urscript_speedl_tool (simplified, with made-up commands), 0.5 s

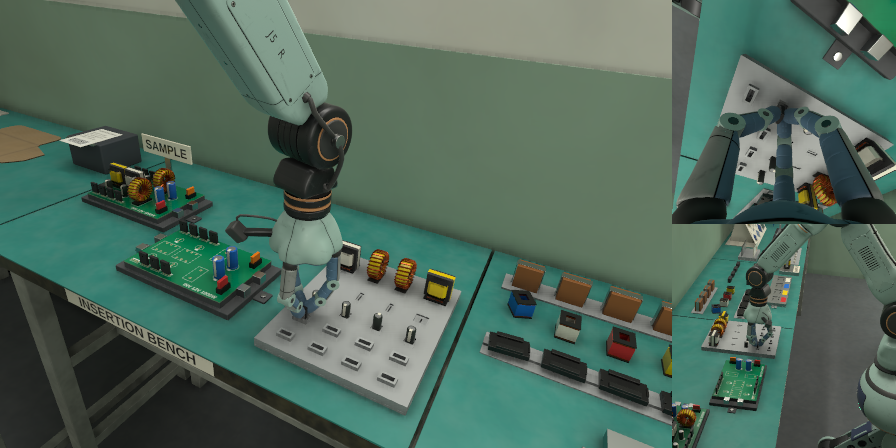R -22 407 500, 0 100 -1, 46 1 89, 2, tips 0 -13 146, 6 4 146, -6 4 146. Base. Camera 432, 3 48 88, 100 -6 0

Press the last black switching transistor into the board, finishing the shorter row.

speedl(in_tool([0.075, -0.010, -0.120, -0.01, -0.01, -0.92]), a=5)
rq_move(255)
set_thumb([0.000, 0.000, 0.000])
set_index([0.000, 0.000, 0.000])
set_middle([0.000, 0.000, 0.000])
set_base([0.000, 0.000, 0.000])
